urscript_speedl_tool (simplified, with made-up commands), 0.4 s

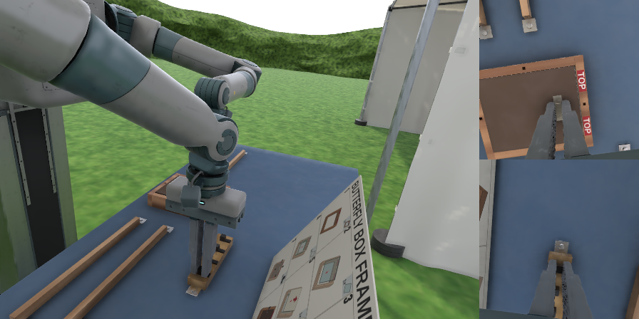R -31 399 441, 0 100 0, -95 0 32, 10. L -55 382 721, 0 100 -1, 95 0 -32, 10. Base. Camera 434, 4 37 93, 99 -10 0

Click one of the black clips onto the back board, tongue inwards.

right: speedl(in_tool([0.000, 0.000, 0.000, 0.00, 0.00, 0.00]), a=5)
right: rq_move(255)
left: speedl(in_tool([-0.001, 0.002, 0.004, 0.00, 0.00, 0.00]), a=5)
left: rq_move(209)
set_base([0.000, 0.000, 0.000])
